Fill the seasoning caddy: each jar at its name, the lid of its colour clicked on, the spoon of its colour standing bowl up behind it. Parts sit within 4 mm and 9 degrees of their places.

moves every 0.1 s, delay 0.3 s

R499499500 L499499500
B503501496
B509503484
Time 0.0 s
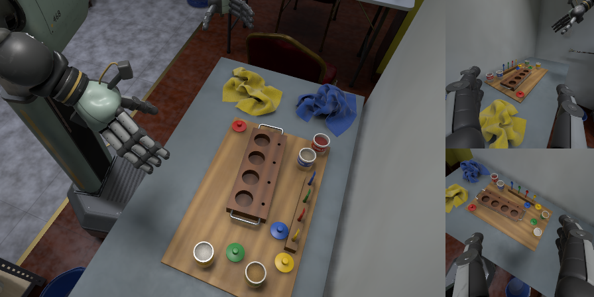C556 R467617340568574498519480404126t500425645i523574647m500574647r477574647e353559307 L508645473521507402402505480126t500576645i523426647m500426647r477426647e419652559

B519506469
B528508454
B535509443
L502501500 B540510435
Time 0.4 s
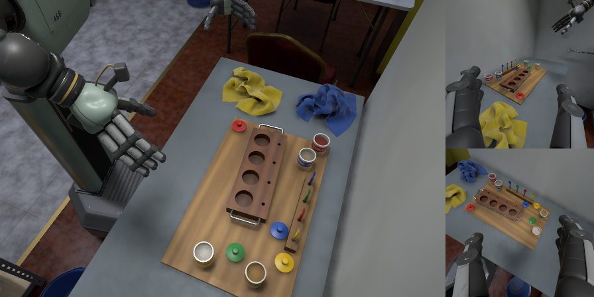C556 R465617336568573495514480403126t500425645i523574647m500574647r477574647e351559308 L512644467516506402401506484126t500576645i523426647m500426647r477426647e429652557

R499500500 B543511430
B543512429
B541511432
B537510440
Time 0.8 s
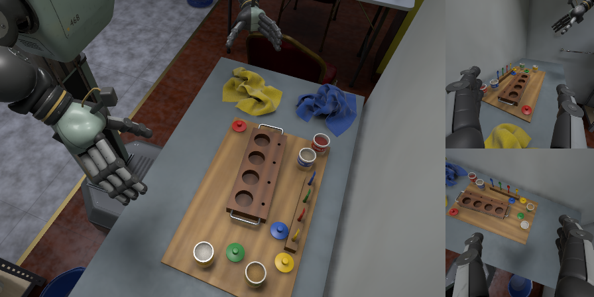C556 R461617320565574482495480402126t500425645i523574647m500574647r477574647e343559314 L532645440497506400400505503126t500576645i523426647m500426647r477426647e466652544

B530508449
B522506462
B513504477
hold
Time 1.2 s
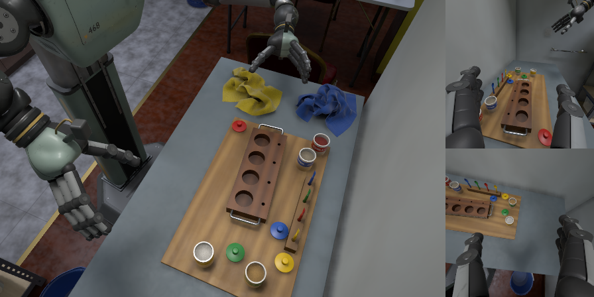C556 R453617305560574470476480405126t500425645i523574647m500574647r477574647e335559323 L546645408477507403403505523126t500576645i523426647m500426647r477426647e499652525

hold
hold
hold
hold
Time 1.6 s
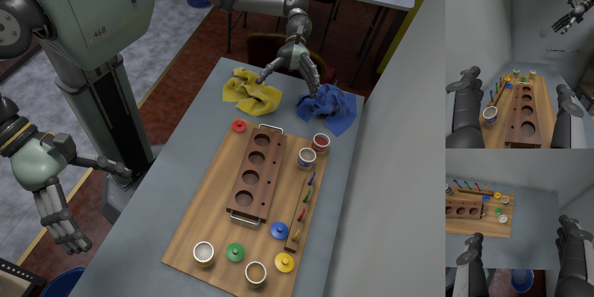C556 R451617304560574468474480406126t500425645i523574647m500574647r477574647e333559325 L546645404475507403404505526126t500576645i523426647m500426647r477426647e506652521

hold
hold
hold
hold
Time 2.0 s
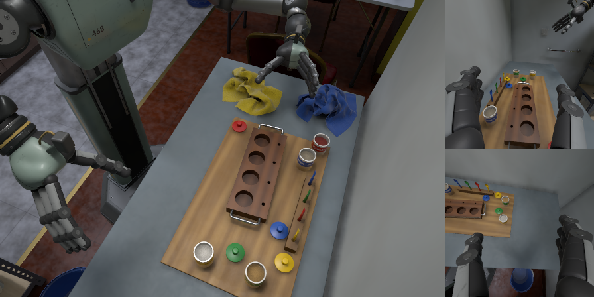C556 R451618303559574468474480406126t500425645i523574647m500574647r477574647e334559325 L547645404475507403403505526126t500576645i523426647m500426647r477426647e506652521

hold
Li500499500r500499500
Li500494497r500494497
Li500484492r500484492
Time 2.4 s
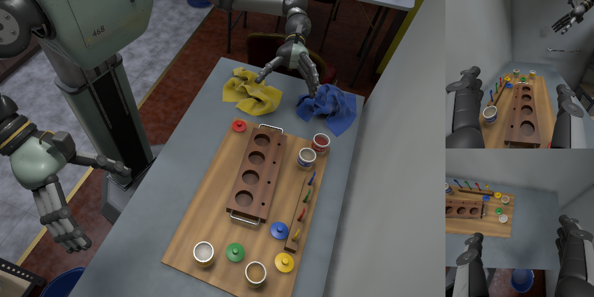C556 R451617304560574468474480406126t500425645i523574647m500574647r477574647e334559325 L546645404475507403403505526126t500576645i523426647m500426647r477426647e506652521

Li500480488r500480488
Li500482489r500482489
Li500487491r500487491
Li500492494r500492494
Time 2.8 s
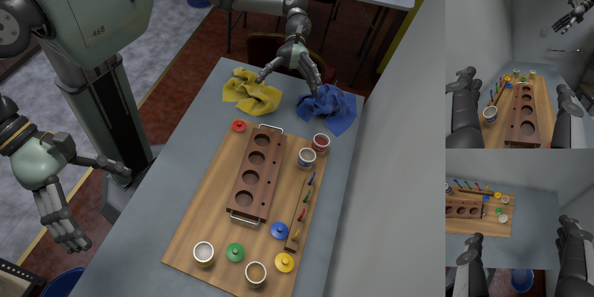C556 R451617304560574468474480406126t500425645i523574647m500574647r477574647e334559325 L546645404475507403403505526126t500576645i523413640m500426647r477413640e506652521

Li500494495r500494495
hold
Ri500501500r500501500
Ri500507497r500507497
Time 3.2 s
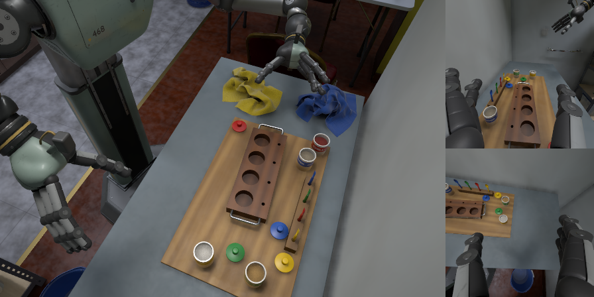C556 R451617304560574468474480406126t500425645i523574647m500574647r477574647e334559325 L546645404475507403403505526126t500576645i523400631m500426647r477400631e506652521

Ri500516492r500516492
Ri500518490r500518490
Ri500520487r500520487
Ri500515490r500515490
Ri500510492r500510492
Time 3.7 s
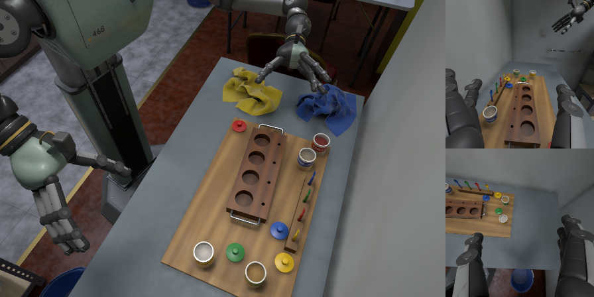C556 R451617304560574468474480406126t500425645i523587641m500574647r477587641e334559325 L546645404475507403403505526126t500576645i523398629m500426647r477398629e506652521

Ri500506495r500506495
hold
hold
hold
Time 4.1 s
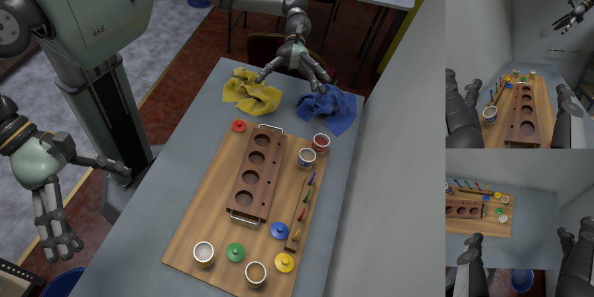C556 R451617304560574468474480406126t500424645i523600631m500574647r477600631e334559325 L546645404475507403403505526126t500576645i523398629m500426647r477398629e506652521

R500500501501501499500
R501500501503503498500
R501501501504504497500
R502501502505505497500
R503501502506506496500
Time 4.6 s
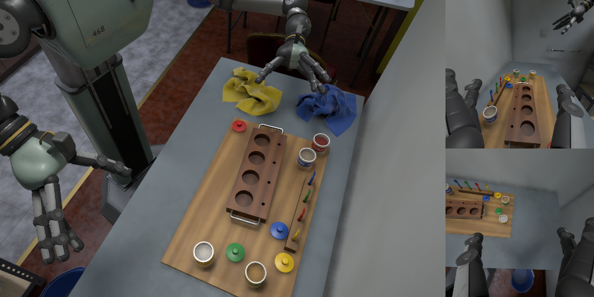C556 R451618304560574468472482406126t500424645i523603629m500574647r477603629e334559324 L546645404475507403403505526126t500576645i523398629m500426647r477398629e506652521

R504502502507507495500
R505502502509508495500
R505503503510509494500
R505503503511511493500
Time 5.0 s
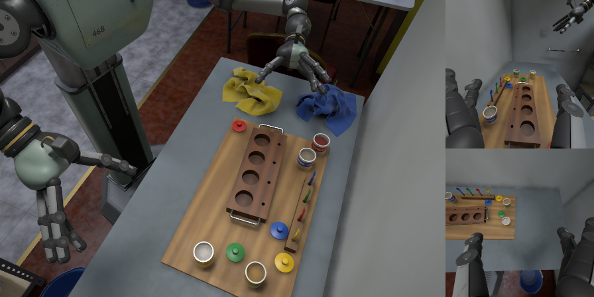C556 R453618304561573469464491407126t500424645i523603629m500574647r477603629e335561323 L546645404475507403403505526126t500576645i523398629m500426647r477398629e506652521

R506503503512512493500
R507504503514512492500
R508505503516513491500
R508504503517515491500
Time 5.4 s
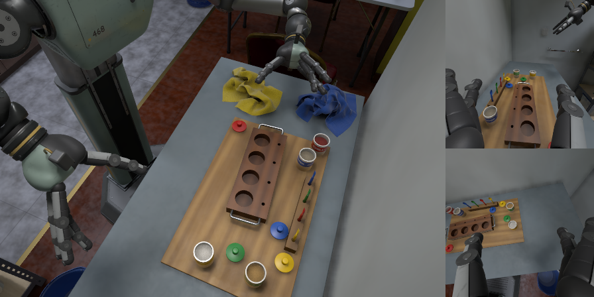C556 R456620305563572471450509414126t500424645i523603629m500574647r477603629e336564320 L546645404475507403403505526126t500576645i523398629m500426647r477398629e506652521

R508505504517516491500
R508505504518516491500
R509505504520517490500
R509506504522518490500
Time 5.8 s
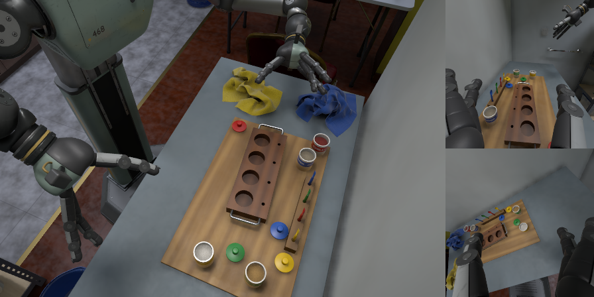C556 R460622306567570474436536432126t500424645i523603629m500574647r477603629e338569317 L546645404475507403403505526126t500576645i523398629m500426647r477398629e506652521

R509506504524519490500
R509506504524520490500
R509507504525520490500
R509507504526521489500
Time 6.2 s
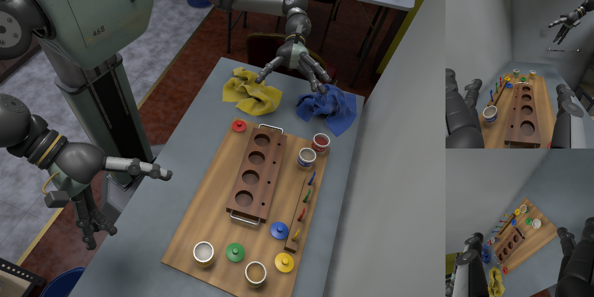C556 R464625308571567478430562465126t500424645i523603629m500574647r477603629e340576314 L546645404475507403403505526126t500576645i523398629m500426647r477398629e506652521

R509506505527522489500
R509507505529522489500
R509508504530522490500
R508508504530522490500
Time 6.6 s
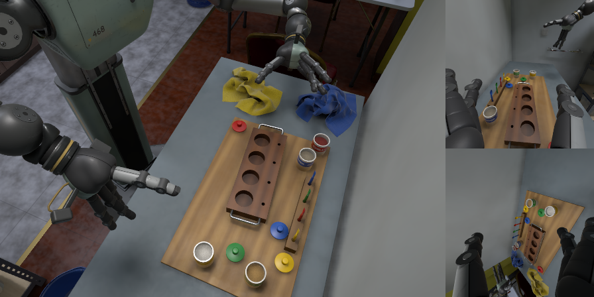C556 R469628309574564480438577514126t500424645i523603629m500574647r477603629e342585311 L546645404475507403403505526126t500576645i523398629m500426647r477398629e506652521

R508508504532523489500e505519498
R507508503532523490500e505523498 Le501500499
R508507504533523490500
R507508503533523490500
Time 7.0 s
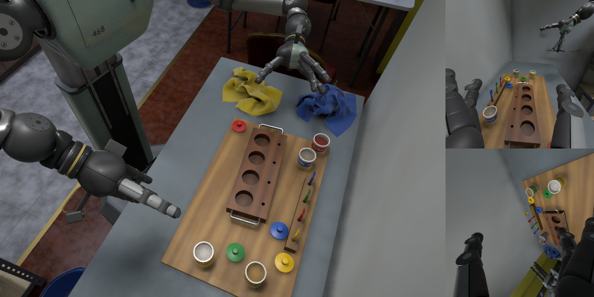C556 R474631311578560483463566565126t500424645i523603629m500574647r477603629e344593309 L546645404475507403403505526126t500576645i523398629m500426647r477398629e506653521

R506510503534524490500
R506509503534523490500e504525502
R506509504535523490500e506529503
R505509503535523491500
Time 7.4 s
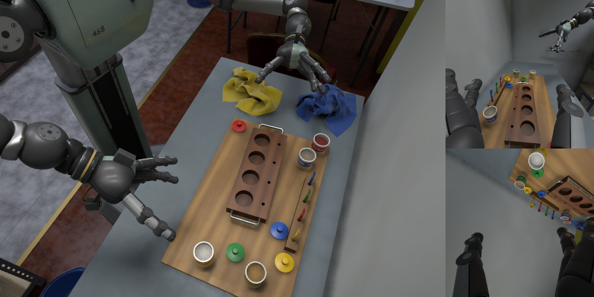C556 R478635312581556484500528596126t500424645i523603629m500574647r477603629e346603309 L546645404475507403403505526126t500576645i523398629m500426647r477398629e506652521

R505510502535523491500
R504510502535523491500
R503510503535523491500
R503510503535523491500
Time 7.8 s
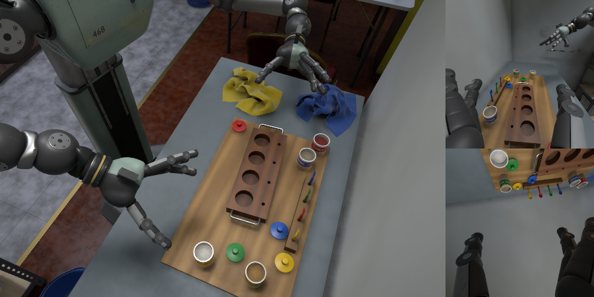C556 R481640313583553484538467587126t500424645i523603629m500574647r477603629e348614310 L546645404475507403403505526126t500576645i523398629m500426647r477398629e506652521

R503511502534522492500
R502511502533522492500e504525509
R502511502533521492500
R501510502532521492500
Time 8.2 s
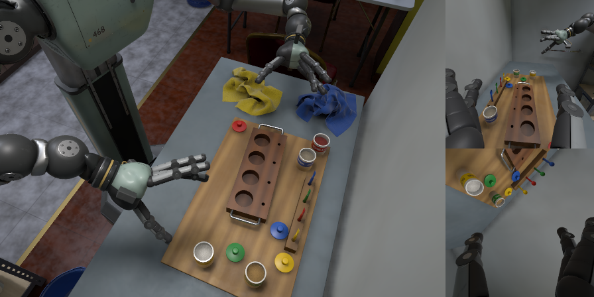C556 R483644314584551483552430549126t500424645i523603629m500574647r477603629e349623313 L546645404475507403403505526126t500576645i523398629m500426647r477398629e506652521

R500510502531521492500
R500511502530520492500
R500511501530520492500
R500510501528519493500
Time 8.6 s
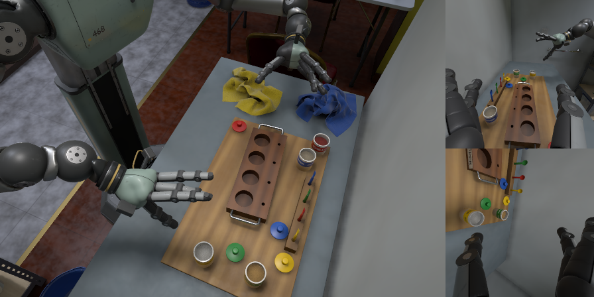C556 R484648314584550481550414492126t500424645i523603629m500574647r477603629e350632317 L546645404475507403403505526126t500576645i523398629m500426647r477398629e506652521

R499510502527518493500
R499511502526517493500e501513510
R498510502525517494500
R498509502523516494500
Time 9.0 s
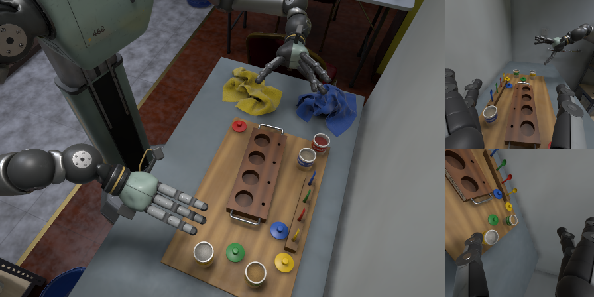C556 R484653315584550478531424443126t500424645i523603629m500574647r477603629e351640322 L546645404475507403403505526126t500576645i523398629m500426647r477398629e506652521

R498509502521514494500
R498508501520514495500
R498507501519513496500e502508506
R498507502517512496500e502507506
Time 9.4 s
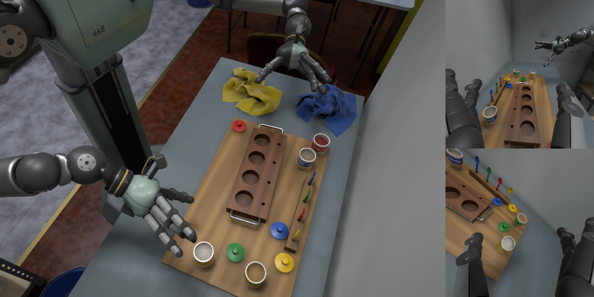C556 R484658315583551476507449414126t500424645i523603629m500574647r477603629e350645327 L546645404475507403403505526126t500576645i523398629m500426647r477398629e506652521

R498507502515511496500e501507506
R498506501513510496500e501507506
R498505501512509497500e501506506
R498504501510508497500e502505505
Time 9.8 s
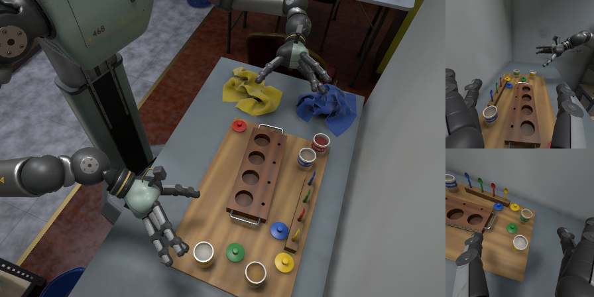C556 R484662316582552475485477404126t500424645i523603629m500574647r477603629e351648330 L546645404475507403403505526126t500576645i523398629m500426647r477398629e506652521

R498503501508506497500e501504505
R498503501507505498500
R499502501505504499500
R499501501504503499500
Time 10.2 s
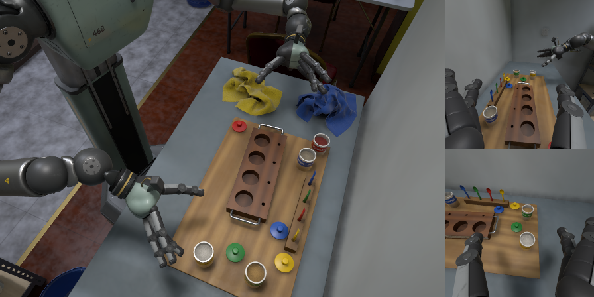C556 R483664316581553473474492404126t500424645i523603629m500574647r477603629e351651332 L546645404475507403403505526126t500576645i523398629m500426647r477398629e506652521

hold
hold
hold
hold
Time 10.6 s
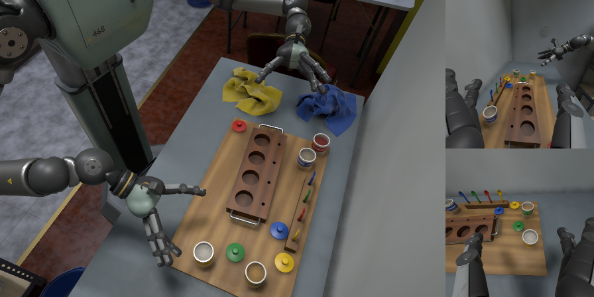C556 R483665316580553473468500405126t500424645i523603629m500574647r477603629e351652333 L546645404475507403403505526126t500576645i523398629m500426647r477398629e506652521

hold
R498498501
hold
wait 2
Rt500502500m500498500 L499501500501498500500t500498500m500502500
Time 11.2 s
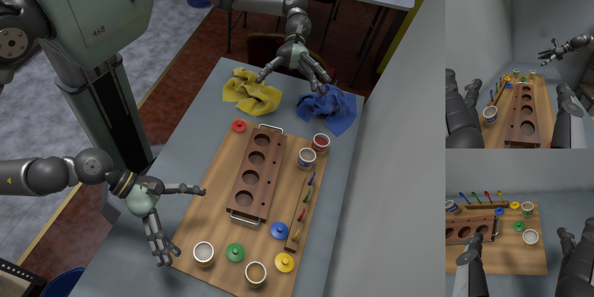C556 R483664316580553473469500405126t500424645i523603629m500574647r477603629e351651333 L546645404475507403403505526126t500576645i523398629m500426647r477398629e506652521

R499499500t500505500m500495500 L499502500502496501500t500495500m500506500
R499498500t500509500m500492500 L498505501505492501500t500491500m500509500
Rt500510500m500490500 L497508500507489502500t500490500m500510500
Rt500510500m500489500 L498509500508486502500t500490500m500510500
Rt500509500m500489500 L498510500508485502500t500491500m500511500
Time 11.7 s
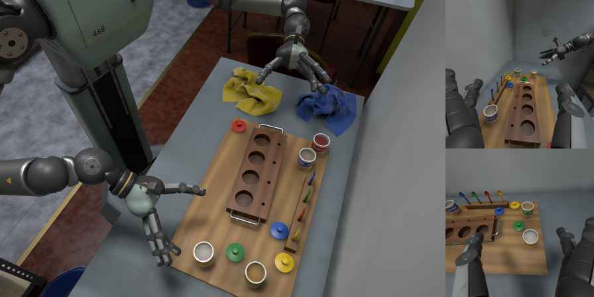C556 R483664316580553473468500405122t500429645i523603629m500568647r477603629e351651333 L547646404481510402402503520121t500571645i523398629m500432647r477398629e503653522

Rt500507499m500489499 L498510500508485502500m500511500
Rt500506499m500489499 L498510499508485502500t500494500m500511500
Rt500506500m500489500 L499511499509484502500t500494499m500511500
Rt500507500m500489500 L499510500509485502500t500493499m500511500
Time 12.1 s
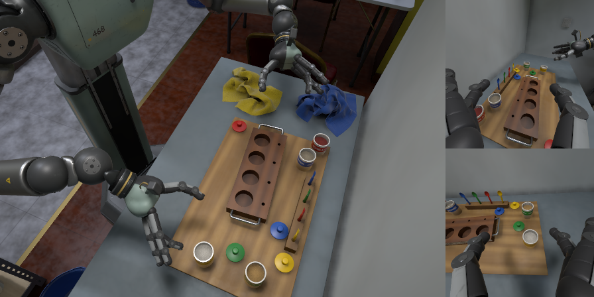C556 R483664316580553473468500405100t500439646i523603629m500557647r477603629e351651333 L547651404499520402400499501100t500561646i523398629m500443647r477398629e494657525

Rt500508500m500494500 L498510500509485502500t500492499m500510500
Rt500509500m500495500 L498510499508485503500t500492500m500505500
Rt500509500m500495500 L499510499508485503500t500491500m500504500
Rt500509500m500496500 L499510499509485502500t500491500
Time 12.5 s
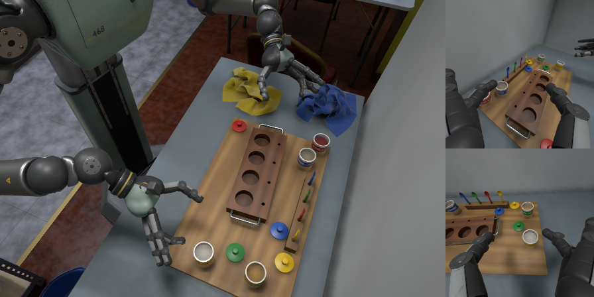C556 R483664316580553473468500405081t500446645i523603629m500544646r477603629e351651333 L547656404520533408402497478081t500554645i523398629m500456647r477398629e489659525

Rt500504500m500499500 L499510499509485502500t500499500m500501500
Rt500506499i500497502m500486498r500497502 L499509499508486502500t500494500i500502502m500515498r500502502
Rt500497499i500499500m500499500r500499500 L499507500506489501500t500500499i500499500m500501500r500499500
Rt500501500 L499505500505492501500t500496500
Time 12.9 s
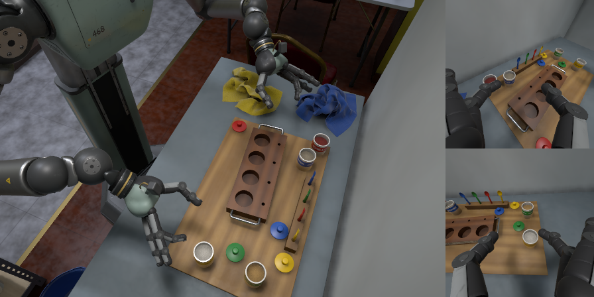C556 R483664316580553473468500405067t500455645i523603629m500539646r477603629e351651333 L547661403538545419410497456067t500545645i523398629m500461647r477398629e487663521

Rt500503500i500502499r500502499 L499503501503495501500t500496500
Ri500500501r500500501 L499501501
Ri500501500r500501500
Lt500499500
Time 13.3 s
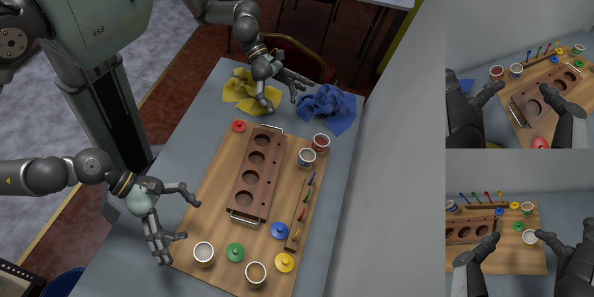C556 R483664316580553473468500405063t500456645i523601629m500536646r477601629e351651333 L547664403549553430418500443062t500543645i523398630m500464647r477398630e488665516

hold
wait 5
R500504498500499501500 L505502500501501500500
R502510495501497503500 L513506498502502501500
R504520490501494505500 L524513495504505502500
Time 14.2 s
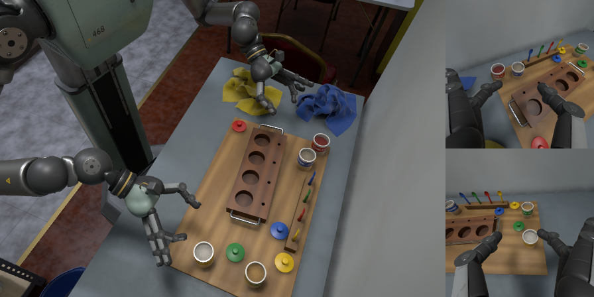C556 R483664316580553473468500405061t500459645i523603629m500538646r477603629e351651333 L547664403549553431418500442061t500541645i523399630m500462647r477399630e488665516

R505527486502492507500 L534519491505507503500
R505527486502491507500 L541523490505508503500
R504523487501492507500 L541523490506508503500
R502518491501494505500 L536520492505507503500
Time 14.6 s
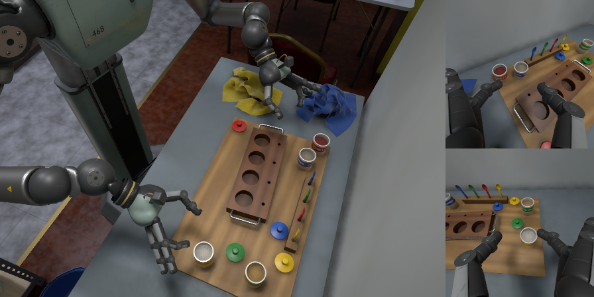C556 R484672312578559481476500403061t500459645i523603629m500538646r477603629e354650330 L557670400543558431415500448061t500541645i523399631m500462647r477399631e497662513

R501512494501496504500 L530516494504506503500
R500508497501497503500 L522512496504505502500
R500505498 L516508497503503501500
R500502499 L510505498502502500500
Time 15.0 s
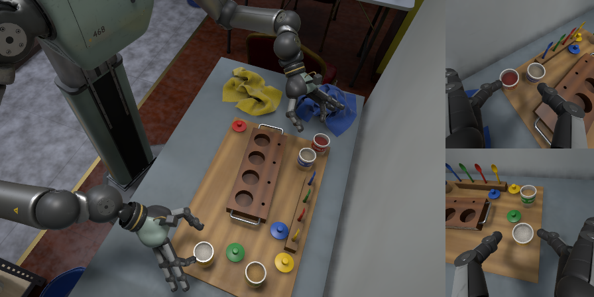C556 R486681307574566489486500401061t500459645i523603629m500538646r477603629e359649326 L574680396531565431409500458061t500541645i523399631m500462647r477399631e509658504

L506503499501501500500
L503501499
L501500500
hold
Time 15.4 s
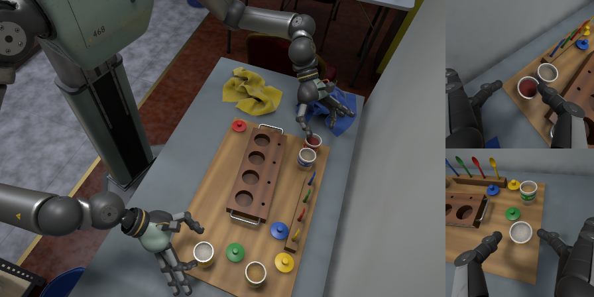C556 R486682306574567490487500401061t500459645i523603629m500538646r477603629e360649325 L578682395529567432408500461061t500541645i523399631m500462647r477399631e513656500

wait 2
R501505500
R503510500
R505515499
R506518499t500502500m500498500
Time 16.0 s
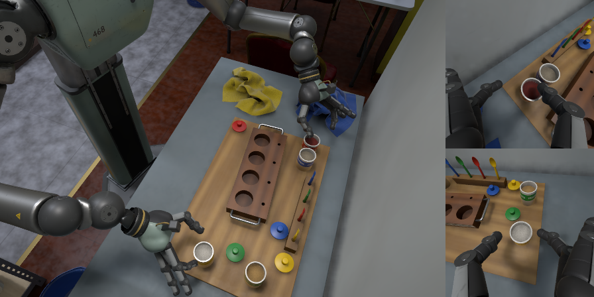C556 R487683306574567490487500401061t500459645i523603629m500538646r477603629e360649326 L579683395529567432408500461061t500541645i523399631m500462647r477399631e513656500

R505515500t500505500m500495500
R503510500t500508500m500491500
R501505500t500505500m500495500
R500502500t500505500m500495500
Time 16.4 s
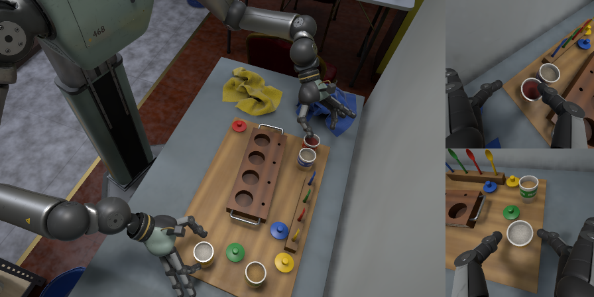C556 R490690306574567491487501401058t500461645i523603629m500537646r477603629e362653328 L579683395529567432408500461061t500541645i523399631m500462647r477399631e513656500

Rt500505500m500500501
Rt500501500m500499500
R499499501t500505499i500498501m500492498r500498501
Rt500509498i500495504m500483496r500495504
